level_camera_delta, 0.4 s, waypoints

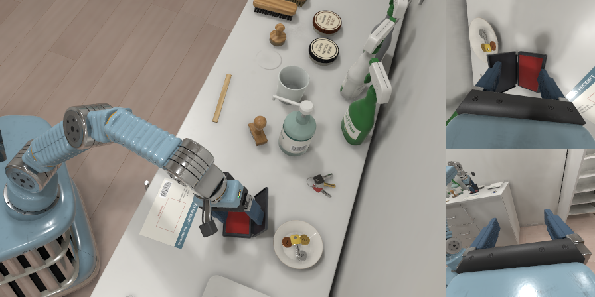R -820 845 96, 94 13 -32, -32 -1 -95, 94. L 80 898 333, 49 87 -12, -84 50 21, 77. Camera 945, 4 87 49, 100 -5 0

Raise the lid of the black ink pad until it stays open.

R501500500 L504496499499500500464
